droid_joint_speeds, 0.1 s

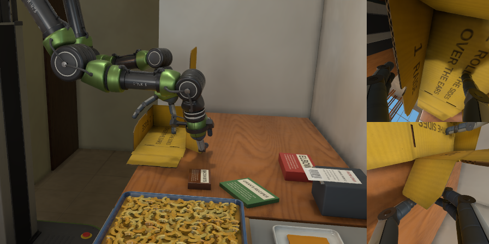R joints 6 26 63 12 -81 -89, 659 -152 47, 20 77 -61, -1 62 78, 22, tips 0 -21 146, 12 19 147, -12 18 147. L joints -20 6 96 3 -79 -147, 467 11 45, -32 -30 -90, 93 6 -35, 126, tips 0 77 145, 12 -74 147, -12 -74 146. Torso joints 641. Base. Camera 690 -1321 419, -9 96 -26, 99 10 3

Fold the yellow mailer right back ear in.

[0.08, 0.01, 0.07, -0.17, -0.23, -0.18, 0.84, 0.000, 0.000, 0.000, 0.000, 0.000, 0.000, 0.000, 0.000, 0.000, 0.00, 0.00, 0.01, 0.00, 0.00, 0.00, 0.00, 0.000, 0.000, 0.000, 0.000, 0.000, 0.000, 0.000, 0.000, 0.000, 0.000, 0.000, 0.000, 0.00]
